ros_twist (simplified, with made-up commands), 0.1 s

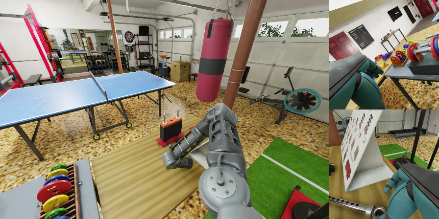R 74 -643 75, 0 -52 -85, -100 0 0, 35, tips 15 12 125, 15 81 126, 7 44 74, -10 40 66. L 499 341 366, 39 -1 -92, -92 0 -39, 96, tips 15 12 123, 21 -106 124, 4 -106 125, -13 -107 122. Base. Head -85 30. Camera 168 -90 804, 7 -86 -50, -100 -9 0

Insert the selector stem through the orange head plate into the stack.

right_twist: {linear: {x: 0.000, y: -0.054, z: -0.095}, angular: {x: -0.05, y: -0.01, z: 0.04}}
right_gripper: {position: 0.026}
right_thumb: {thumb_x: 0.000, thumb_y: 0.011, thumb_z: 0.000}
right_index: {index_x: 0.000, index_y: -0.021, index_z: 0.000}
right_middle: {middle_x: 0.000, middle_y: 0.000, middle_z: 0.000}
right_ring: {ring_x: 0.000, ring_y: 0.000, ring_z: 0.000}
left_twist: {linear: {x: 0.000, y: 0.000, z: 0.000}, angular: {x: 0.00, y: 0.00, z: 0.00}}
left_gripper: {position: 0.096}
left_thumb: {thumb_x: 0.000, thumb_y: 0.000, thumb_z: 0.000}
left_index: {index_x: 0.000, index_y: 0.000, index_z: 0.000}
left_middle: {middle_x: 0.000, middle_y: 0.000, middle_z: 0.000}
left_ring: {ring_x: 0.000, ring_y: 0.000, ring_z: 0.000}
cmd_vel: {linear: {x: 0.000, y: 0.000}, angular: {z: 0.00}}
head: {pan: 0.00, tilt: 0.00}
